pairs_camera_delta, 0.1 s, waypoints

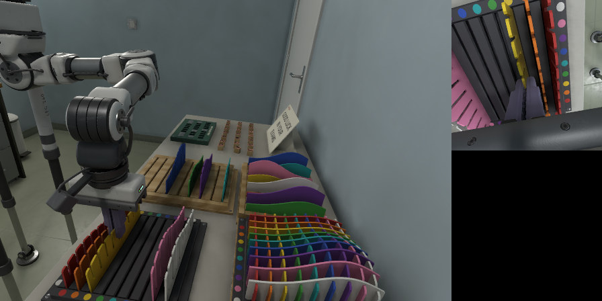R -207 151 470, -8 88 47, -99 -12 6, 2. Base. Camera 397, 10 -90 -43

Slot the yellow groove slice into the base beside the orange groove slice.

position x=+0 y=+5 z=+3 rotation rx=-2.4 ry=-0.3 rz=+0.2 grip=-2 | base forward=+0 left=+0 turn_left=+0.0
